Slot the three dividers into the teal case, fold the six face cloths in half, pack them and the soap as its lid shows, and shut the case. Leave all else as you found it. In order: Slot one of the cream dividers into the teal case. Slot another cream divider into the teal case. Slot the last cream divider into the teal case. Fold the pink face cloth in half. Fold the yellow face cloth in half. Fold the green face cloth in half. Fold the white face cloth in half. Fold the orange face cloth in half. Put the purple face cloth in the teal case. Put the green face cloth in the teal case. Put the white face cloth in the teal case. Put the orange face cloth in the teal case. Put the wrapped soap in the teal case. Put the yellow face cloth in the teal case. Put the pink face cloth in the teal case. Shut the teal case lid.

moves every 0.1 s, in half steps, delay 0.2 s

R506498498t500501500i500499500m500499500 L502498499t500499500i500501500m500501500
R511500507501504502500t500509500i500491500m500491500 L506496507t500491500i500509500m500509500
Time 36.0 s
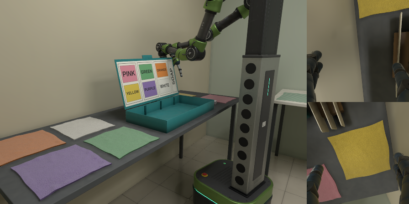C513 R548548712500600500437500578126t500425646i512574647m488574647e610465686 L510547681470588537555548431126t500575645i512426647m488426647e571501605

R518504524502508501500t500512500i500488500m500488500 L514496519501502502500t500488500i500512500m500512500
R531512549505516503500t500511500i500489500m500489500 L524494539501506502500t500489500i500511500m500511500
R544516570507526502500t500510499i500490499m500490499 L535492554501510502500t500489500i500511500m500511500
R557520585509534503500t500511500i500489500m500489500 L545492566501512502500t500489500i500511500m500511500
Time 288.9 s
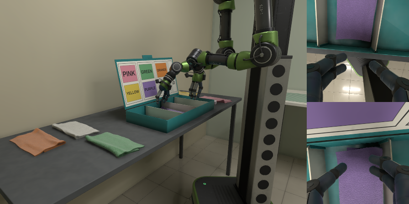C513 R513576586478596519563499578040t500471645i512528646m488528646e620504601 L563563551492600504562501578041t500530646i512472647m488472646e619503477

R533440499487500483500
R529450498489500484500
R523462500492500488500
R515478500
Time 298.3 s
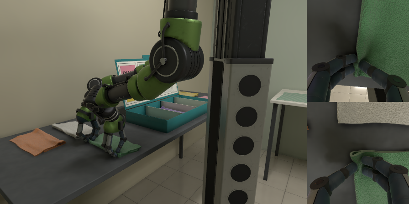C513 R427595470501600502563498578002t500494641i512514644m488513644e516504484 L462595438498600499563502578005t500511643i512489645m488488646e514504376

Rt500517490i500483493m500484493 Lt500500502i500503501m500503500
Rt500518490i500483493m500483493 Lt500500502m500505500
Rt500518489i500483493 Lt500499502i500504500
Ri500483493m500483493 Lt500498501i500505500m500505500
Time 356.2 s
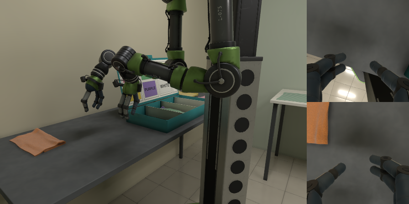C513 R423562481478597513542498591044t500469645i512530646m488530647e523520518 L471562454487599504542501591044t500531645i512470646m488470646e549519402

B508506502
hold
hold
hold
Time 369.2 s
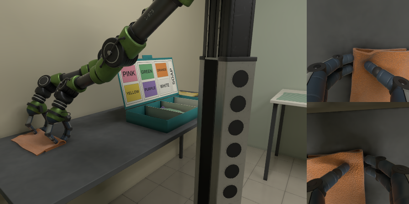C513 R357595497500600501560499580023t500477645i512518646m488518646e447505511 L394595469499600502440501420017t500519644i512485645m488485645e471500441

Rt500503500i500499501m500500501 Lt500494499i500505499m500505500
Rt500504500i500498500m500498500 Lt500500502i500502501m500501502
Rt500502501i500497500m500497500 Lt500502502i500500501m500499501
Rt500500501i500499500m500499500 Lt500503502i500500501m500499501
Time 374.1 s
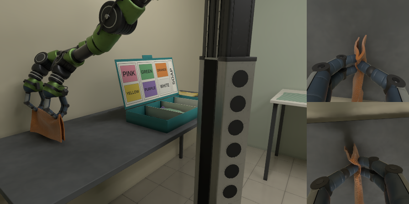C513 R357567497501600501560499580000t500492642i512508645m488509644e447477511 L394567469500600502440502420000t500508642i512491644m488492644e471471441

hold
hold
hold
hold
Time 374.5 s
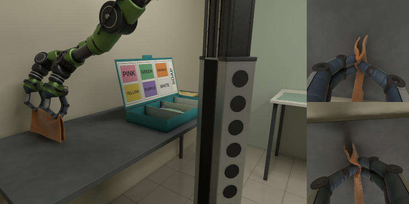C513 R357567497501600501560499580000t500492642i512508645m488509645e447477511 L394567469500600502440502420000t500508642i512491644m488492644e471471441

hold
hold
hold
hold
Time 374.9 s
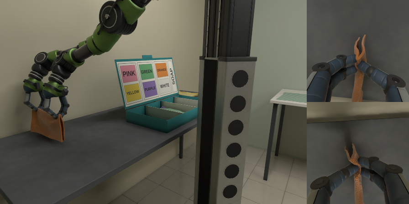C513 R357567497501600501560499580000t500492642i512508645m488509645e447477511 L394567469500600502440502420000t500508642i512491644m488492644e471471441

hold
hold
hold
hold
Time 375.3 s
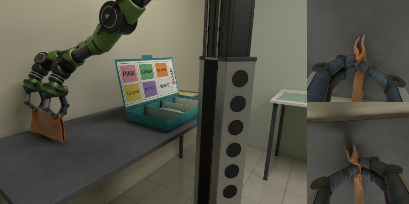C513 R357567497501600501560499580000t500492642i512508645m488509645e447477511 L394567469500600502440502420000t500508642i512491644m488492644e471471441

hold
hold
hold
R515492494502502501500 L514492492
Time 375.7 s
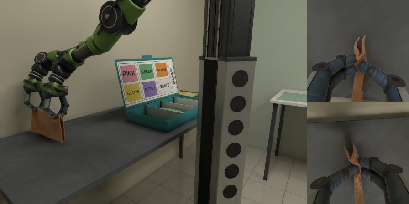C513 R357567497501600501560499580000t500492642i512508645m488509645e447477511 L394567469500600502440502420000t500508642i512491644m488492644e471471441

R527486486503502503500 L527488486501500502500
R545480476504500505500 L546480478504500505500
R558472470504500507500 L560474470504500507500
R566470468507500508500 L567470466506500507500
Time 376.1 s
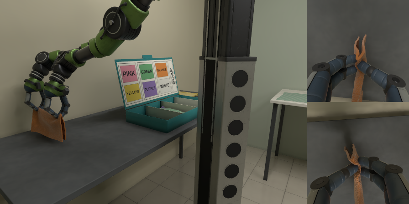C513 R360565496500600502560498580000t500492642i512508645m488509645e454483510 L397565468499600503440502420000t500508642i512491644m488492644e479480437

R567470466507500508500 L569470465506500507500
R566470468507500508500 L565470466506500505500
R563472467507500508500 L563472467504500505500
R564472469507500508500 L563472467504500505500
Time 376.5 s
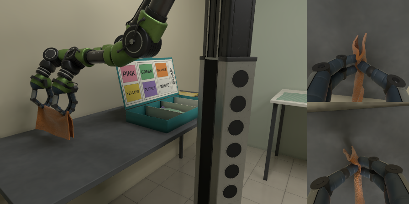C513 R371560490494600506560499580000t500492642i512508645m488509645e471494508 L409560462494600506440502420000t500508642i512491644m488492644e495494427

R563472467507500508500 L565472466504500507500
R565470466507500508500 L568472467504500507500
R565470466507500508500 L568472467504500507500
R565472466507500508500 L565472466506500505500
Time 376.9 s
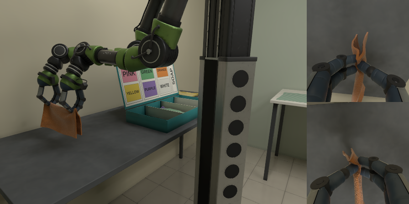C513 R380556485490599510560499580000t500492642i512508645m488509645e481499507 L418556457491599509440502420000t500508642i512491644m488492644e505499421

R564472469507500508500 L563472467506500505500
R564472469507500508500 L563472467506500505500
R564472469507500508500 L564472469504500507500
R565472466507500508500 L566472468504500507500
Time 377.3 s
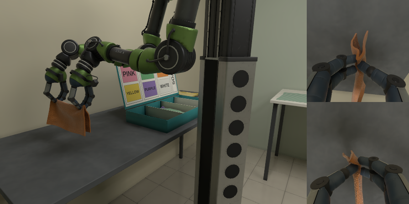C513 R392551479484598514560499580000t500492642i512508645m488509645e496503507 L430551451487598512440502420000t500508642i512491644m488492644e520504411

R565472466507500508500 L566470468504500507500
R566472468507500508500 L566472468504500505500
R562472469507500508500 L562472469504500505500
R551476475506500507500 L551478475504500505500
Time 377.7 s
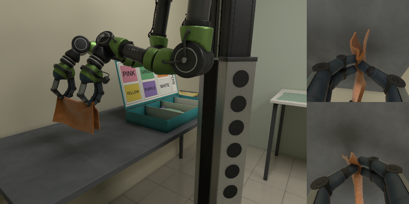C513 R403546473479596518560499580000t500492642i512508645m488509645e506505508 L441546446483597515440501420000t500508642i512491644m488492644e532505404

R539482482504500505500 L538482480
R522490491503500503500 L524490489502500501500
R512496497
hold
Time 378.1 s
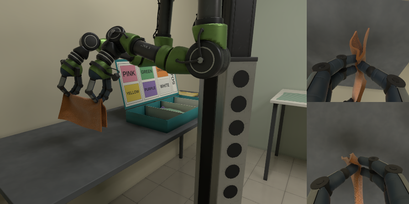C513 R411542470475595521560498580000t500492642i512508645m488509645e511505510 L448542442480597517440502420000t500508642i512492644m488492644e539505399

hold
hold
hold
hold
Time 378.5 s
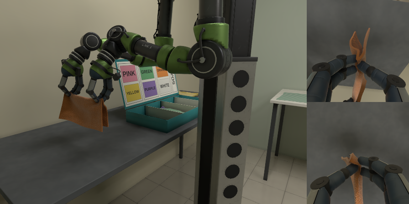C513 R411542470475594521560498580000t500492642i512508645m488509645e511505510 L448543442481597517440502420000t500508642i512492644m488492644e540505398

hold
hold
R500500500
hold
hold
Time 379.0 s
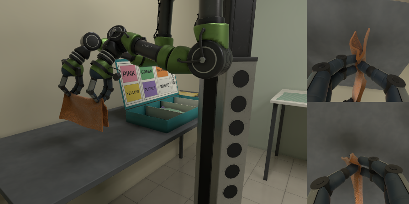C513 R411543470475594521560498580000t500492642i512508645m488509645e511505510 L448543442481597517440502420000t500508642i512492644m488492644e540505398

R502500501
hold
B498499500
B490494500
B480487499
B469481498
B460476498
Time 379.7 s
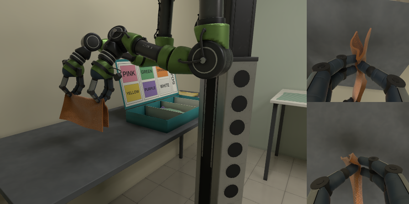C513 R413543472475594522560497580000t500492642i512508645m488509645e515505514 L451543444481597518440503420000t500508642i512492644m488492644e543505401

B452471498
B448467498
B445466498
B444466498
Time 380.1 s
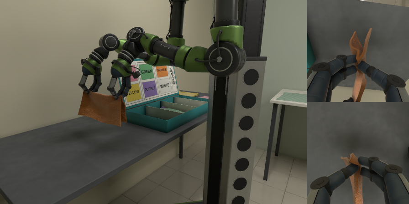C513 R432542489475594521561498579000t500492642i512508645m488509645e533505529 L470542460481597517439502421000t500508642i512492644m488492644e560505416

R498500499 L498500499 B446467497
B450469497
B456473498
B463478499
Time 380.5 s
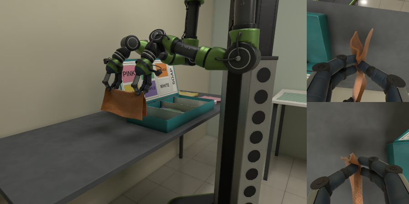C513 R450543505475594521561498579000t500492642i512508645m488509645e548505542 L487542477481597517438502421000t500508642i512492644m488492644e575505430

B472483499
B483489499
B493495499
B496496500
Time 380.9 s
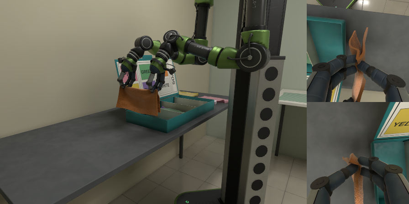C513 R464542518475594521562499579000t500492642i512508645m488509645e565505556 L502542489481597517438501421000t500508642i512492644m488492644e591505443

B491492500
B484485500
B477478499
B471472498
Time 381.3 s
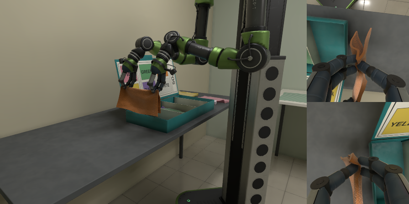C513 R465543520476594522562497579000t500492642i512508645m488509645e568505560 L502543491482597518438503421000t500508642i512492644m488492644e594505447

B465467498
B461463499
B457459499
B454456498
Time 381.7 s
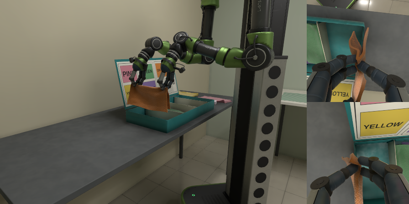C513 R479542537475594522562498578000t500492642i512508645m488509645e581505575 L516542508481597517438502422000t500508642i512492644m488492644e606505462

B451454497
B450453498
B448451498
B448451498
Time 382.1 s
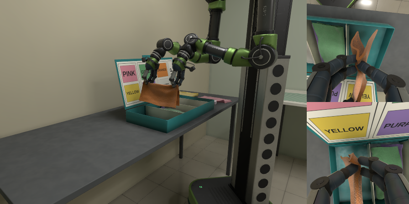C513 R496543560476594522563498578000t500492642i512508645m488509645e598505597 L533543530481597518437502422000t500508642i512491644m488492644e623505485

B449452498
B451454498
B454456498
B457459498
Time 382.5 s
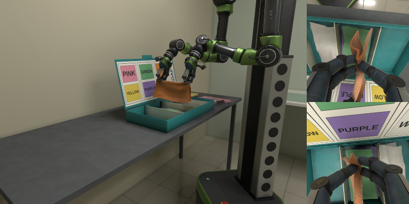C513 R513543581476594522563498578000t500492642i512508645m488509645e613505615 L550542552481597518437502422000t500508642i512491644m488492644e637505502

B461463498
B465467498
B471472499
B477478499
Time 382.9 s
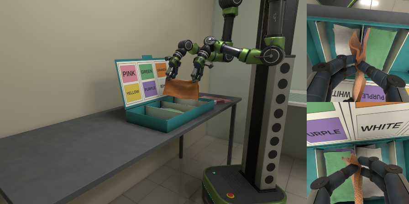C513 R531543603476594522564498577000t500492642i512508645m488509645e632505639 L567542574481597518436502423000t500508642i512491644m488492644e656505526

B484484499
B490490500
hold
hold
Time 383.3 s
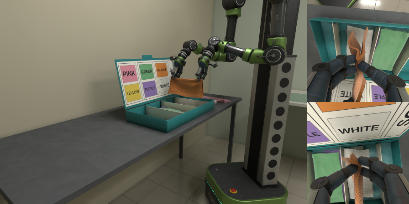C513 R537542612476594522564499577000t500492642i512508645m488509645e639505648 L574542582481597518436502423000t500508642i512491644m488492644e663505535

hold
hold
hold
hold
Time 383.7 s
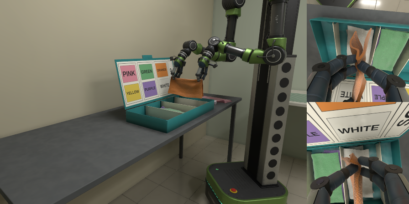C513 R537543611476594522564498577000t500492642i512508645m488509645e639505648 L573543581482597518436502423000t500508642i512491644m488492644e663505535

hold
hold
hold
hold
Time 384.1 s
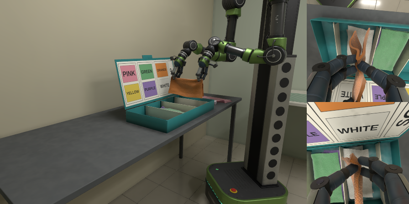C513 R537543612476594522564498577000t500492642i512508645m488509645e639505648 L574542582481597518436502423000t500508642i512491644m488492644e663505535

hold
hold
hold
hold
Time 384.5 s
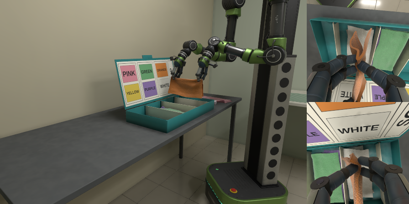C513 R537543611476594522564498577000t500492642i512508645m488509645e639505648 L573542582481597518436502423000t500508642i512491644m488492644e663505535

hold
R494508502 L492508500
R487518504501500502500 L481518499
R476532505 L470534496501498502500
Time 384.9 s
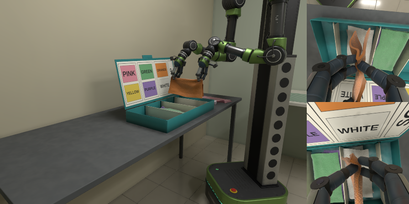C513 R537543611476594522564498577000t500492642i512508645m488509645e639505648 L573543582481597518436502423000t500508642i512491644m488492644e663505535

R474544504501498504500 L467544493
R477548500 L472550490
R486548496 L480548487
R492544494 L487544485
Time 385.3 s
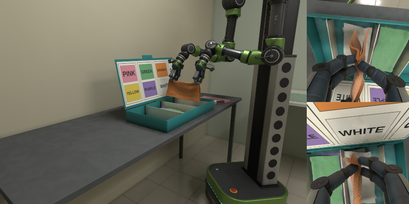C513 R532550612475594523563498578000t500492642i512508645m488509645e637505647 L567550581481597518437502422000t500508642i512491644m488492644e661505537

R495542491 L491542484
R492538486 L491538484
R488536481 L489536484
R486534481 L489534484
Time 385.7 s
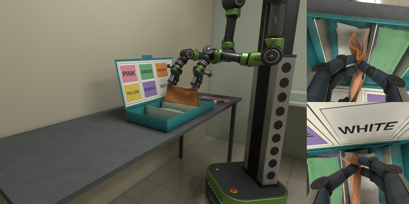C513 R531558611474594523563498578000t500492642i512508645m488509645e635505646 L565558578481597518437502422000t500508642i512492644m488492644e661505537

R487536485 L492536488
R496538495 L501536498
R503536503 L511536509
R512534511 L518536518
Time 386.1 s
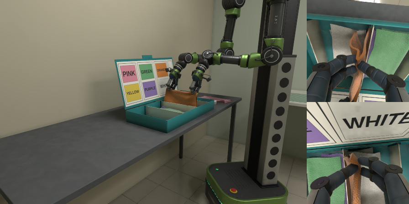C513 R528564608474594523563498578000t500492642i512508645m488509645e632504645 L563564576481596518437502422000t500508642i512491644m488492644e660505537

R516532518 L521534523
R519530522 L522530525
R522528525 L524528526
R523528527 L525526528
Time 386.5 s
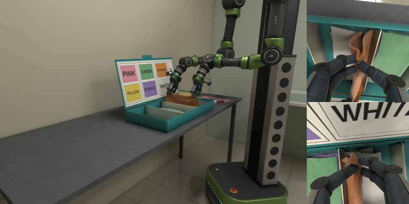C513 R530570610474594523563499578000t500492642i512508645m488509645e634505646 L566570580481596518437502422000t500508642i512492644m488492644e660505537

R523528527 L525528528
R522528525 L523528529
R522530525 L523528527
R520530525 L523528527
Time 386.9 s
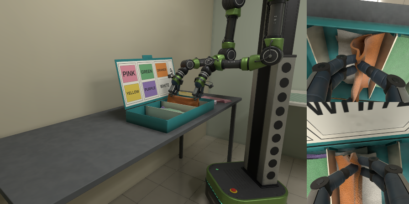C513 R534575615474594523563499578000t500492642i512508645m488509645e638505647 L570575585480596518437501422000t500508642i512492644m488492644e660505537

R522530525 L523528527
R522528525 L523530527500500500500
R521528523 L524530526
R519530523 L524530526
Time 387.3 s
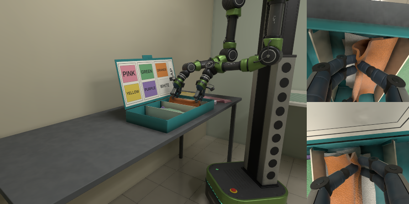C513 R538580619474594523563499578000t500492642i512508645m488509645e641505649 L574580589480596518437501422000t500508642i512492644m488492644e658505538

R519530523 L522528525
R518524520 L518524520
R513516515 L515518514
R509510510 L509510510
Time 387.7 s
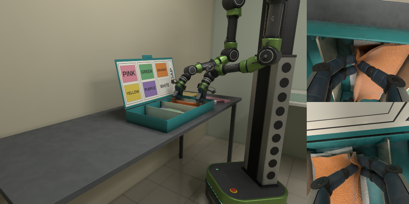C513 R541586623474594523563499578000t500492642i512508645m488509645e644505650 L577586594480597517437501422000t500508642i512492644m488492644e657505539

L506504505
hold
hold
R501498498 L501498498
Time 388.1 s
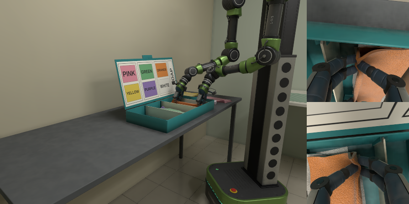C513 R542587624474594523563499578000t500492642i512508645m488509645e645505650 L578587595481597517437501422000t500508642i512492644m488492644e656505539

R499496498t500514492i500489494m500489494 L501496498t500486493i500510496m500510495
Rt500498500i500503500m500502500 L501496498t500502500i500497500m500497500
R499494498t500486503i500512502m500512502 L499496498t500514503i500488502m500487502
R499494498t500484504i500514502m500513502 L499494498t500516504i500486503m500486503
R499492496t500485503m500511501 L499492498t500514503i500488502m500488502
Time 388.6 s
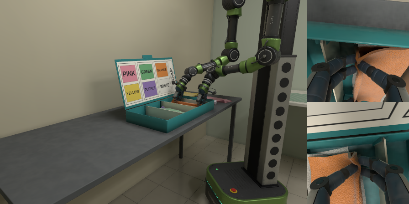C513 R541587624474594523563499578006t500489643i512512645m488512645e644505650 L578587594481597518437501422006t500511643i512488644m488489645e657505539

R501488498t500494502i500505501m500507501 L499488498t500506502i500493502m500495501
R501484498t500499500i500501500m500505501 L501484498t500501500i500495501
R502478499 L501476498
R499472498t500497500i500504500m500507500 L501470498t500503500i500495500m500496500
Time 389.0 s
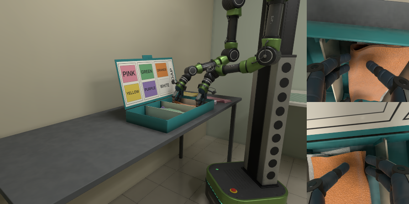C513 R541585623474594523563499578029t500476646i512522647m488522647e645505650 L578585594481597518437502422029t500524646i512477647m488478647e657505539

R499464498t500493500i500508500m500507500 L499464498t500507500i500493500m500492500
R499458496t500493500 L499458496t500507500
R499452498 L499454496
R501450498 L499450496502498499500
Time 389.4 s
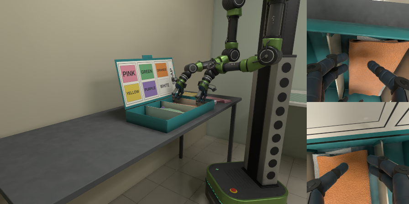C513 R541579623474594523563499578041t500471646i512528647m488529647e646505650 L577579594481597518437501422040t500529646i512471647m488472647e658505538

R511452501504494499500 L496448487509488503500
R518458503508486500500 L493446477519478507500
R525464505511480501500 L492448467526470509500
R528466504513480500500 L490448465528468509500
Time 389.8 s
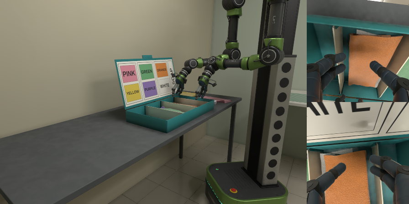C513 R542571623474594523560497580044t500469646i512530647m488530647e648505651 L576570592478595521442504419044t500531646i512470647m488470647e661505535

R528470504513480500500 L492452465528466509500
R526474503512480499500 L490456465528464509500
R526480503512480497500 L492464465527464507500
R526484503512480497500t500496500i500504500m500504500 L492470465526464505500
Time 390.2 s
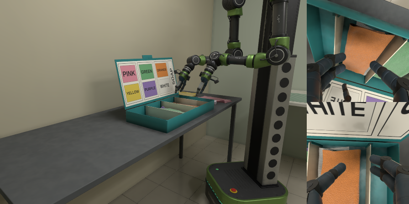C513 R546566624470592527550491586044t500469646i512530647m488530647e653505653 L574562586468589531458516411044t500531646i512470647m488470647e667504531

R528490502512478497500t500488500i500512500m500512500 L494480464523462501500
R528494502513478494500t500480500i500520500m500520500 L494488464523462500500
R528496502512478492500t500475500i500525500m500525500 L493492462523460500500
R528498504512480492500t500479500i500522500m500522500 L493494462523460500500
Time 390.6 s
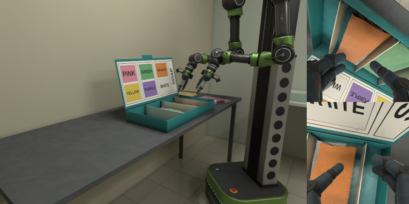C513 R550564624469591529540485590058t500462646i512537647m488537647e655504654 L573558581460584536476528407044t500531646i512470647m488470647e671503530

R528500504510480493500i500514499m500514499 L495496462523460500500
R528500504510480493500m500506499 L497496463521462500500
R530500504510480493500 L497496463521462500500
R530500502510478493500 L497496463521460500500
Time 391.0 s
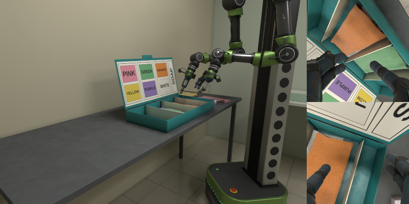C513 R555564625469590532526476594106t500438646i512561647m488561647e657504655 L571557573451579537501543410044t500531646i512470647m488470647e675503530

R528500502510478493500 L497496463520460498500
R528500502508478493500 L499496463520460498500
R528500502508480493500 L499496463520460498500
R527500500508480493500 L499496463521460500500
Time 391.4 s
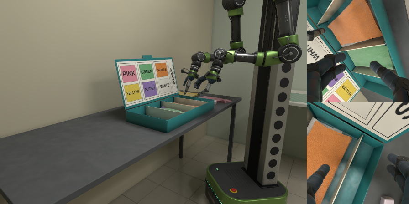C513 R560564625468589533512469594107t500437646i512562646m488562647e659503656 L570556567443575534522553418044t500531646i512470647m488470647e678502531

R527500500508480493500 L499496463521460500500
R527500498508478493500 L500496465521460500500
R527500498507478494500 L500498465520460498500
R526500496507478494500 L502498464520460498500
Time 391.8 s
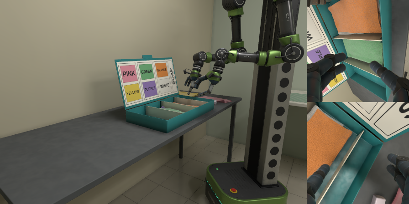C513 R564564625468588533499464593107t500437646i512562646m488562647e661503657 L570556560435571528540563433044t500531646i512470647m488470647e681501532

R525500495507478494500 L501498462518460499500
R525500493506478492500 L502498464518460499500
R522500491506478492500 L502498464518460499500
R522500489507478494500 L502498464520458498500
